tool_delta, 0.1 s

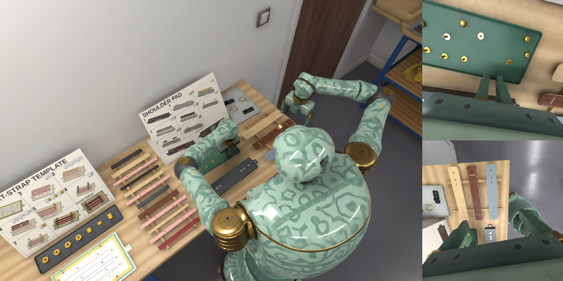R 341 1032 795, 0 100 0, 74 0 -67, 110. L 47 1236 736, 0 100 -1, 82 1 57, 15. Base. Camera 1277, -2 84 55, 100 3 0

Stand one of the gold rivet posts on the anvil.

R500500500 L501497487 B500500500
